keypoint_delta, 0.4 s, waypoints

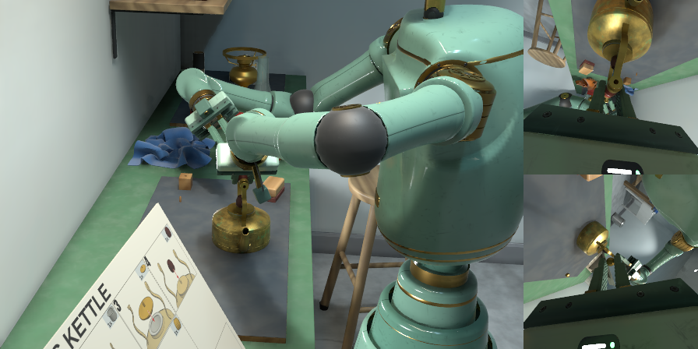R -56 525 1391, 43 38 -82, 78 -61 13, 14. L -19 529 1215, -9 69 71, -99 0 -12, 19. Base. Camera 681, 1 39 92, 100 -4 0

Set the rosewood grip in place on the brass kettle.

R508520486528456495495463489 L501500500518501502480500498 B500500500
